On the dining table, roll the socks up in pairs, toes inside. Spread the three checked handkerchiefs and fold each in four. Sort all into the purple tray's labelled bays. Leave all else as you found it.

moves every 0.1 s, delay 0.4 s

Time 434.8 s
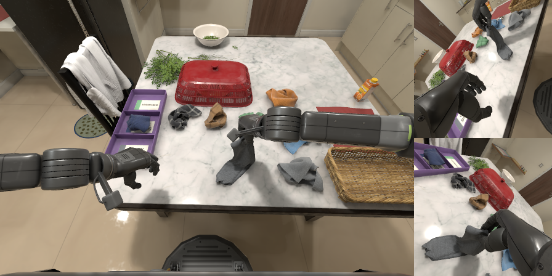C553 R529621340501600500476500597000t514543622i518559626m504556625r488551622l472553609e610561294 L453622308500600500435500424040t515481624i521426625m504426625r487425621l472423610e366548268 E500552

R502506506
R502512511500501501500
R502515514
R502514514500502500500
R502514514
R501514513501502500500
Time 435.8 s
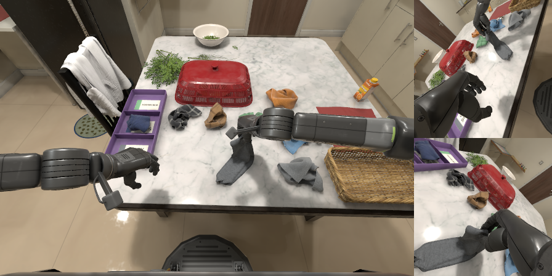C553 R529628346500600500478501598000t514543622i518559626m504556625r488551622l472553609e608565295 L453622308500600500435500424040t515481624i521426625m504426625r487425621l472423610e366548268 E500552

R498512511
R498511510500502500500
R498510509
R499509509
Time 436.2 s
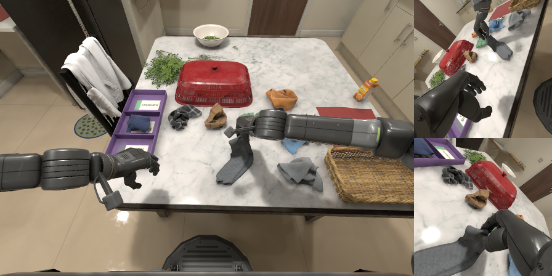C552 R529635352499600500481500598000t514543622i518559626m504556625r488551622l472553609e605567297 L453623308500600500435500424040t515481624i521426625m504426625r487425621l472423610e366548268 E500552

R499509508
R499508508
R499508507
R499506506
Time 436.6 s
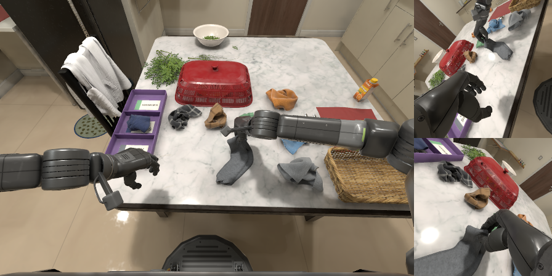C552 R528640356500600499483500599000t514543622i518559626m504556625r488551622l472553609e602570298 L453623308500600500435500424040t515481624i521426625m504426625r487425621l472423610e366548268 E500552

R499503503
hold
R501499500
hold
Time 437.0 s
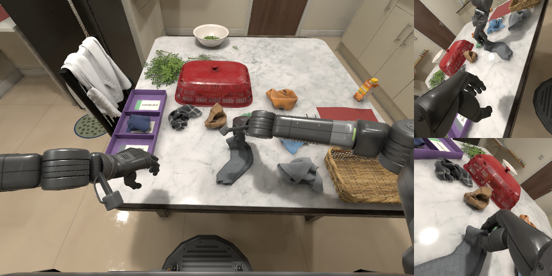C552 R528644360500600500483500599000t514543622i518559626m504556625r488551622l472553609e600572300 L453623308500600500435500424040t515481624i521426625m504426625r487425621l472423610e366548268 E500552

hold
R500502503
R500505506
R500506507501500500500
R500506508
R500506508
